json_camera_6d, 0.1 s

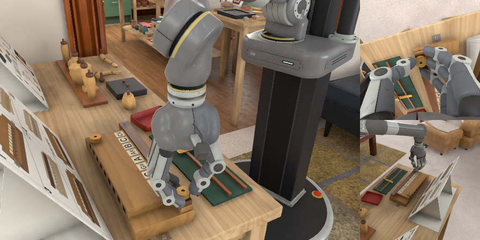R 8 122 605, -1 88 48, -98 8 -17, 21, tips 0 -21 175, 30 15 176, 0 24 178, -30 14 176. Camera 476, 1 -88 -48
{"arm": {"position": [0.008, 0.122, 0.605], "rotation": [0.187, 0.469, -0.863, -0.982, 0.079, -0.170], "gripper": 0.021, "thumb": [0.000, -0.021, 0.175], "index": [0.030, 0.015, 0.176], "middle": [0.000, 0.024, 0.178], "ring": [-0.030, 0.014, 0.176]}}

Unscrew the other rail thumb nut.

{"arm": {"position": [0.007, 0.122, 0.605], "rotation": [0.570, 0.401, -0.717, -0.821, 0.262, -0.507], "gripper": 0.006, "thumb": [0.000, -0.011, 0.172], "index": [0.030, 0.013, 0.176], "middle": [0.000, 0.013, 0.175], "ring": [-0.030, 0.013, 0.176]}}
